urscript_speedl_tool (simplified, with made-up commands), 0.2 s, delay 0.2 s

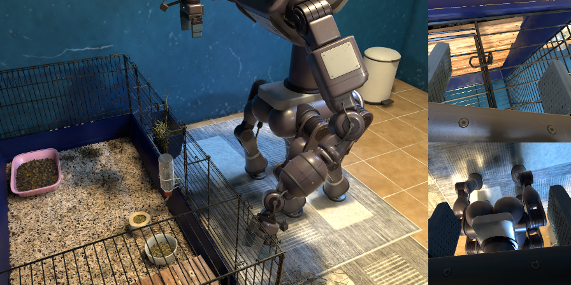R -84 435 1468, 0 100 0, -43 0 90, 94. L 145 999 892, -33 81 -49, 43 -33 -84, 94. Camera 1316, 0 54 84, 100 -1 0

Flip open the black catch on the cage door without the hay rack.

right: speedl(in_tool([0.000, 0.000, 0.000, 0.00, 0.00, 0.00]), a=5)
right: rq_move(0)
left: speedl(in_tool([-0.002, 0.001, 0.003, 0.00, 0.00, 0.00]), a=5)
left: rq_move(0)
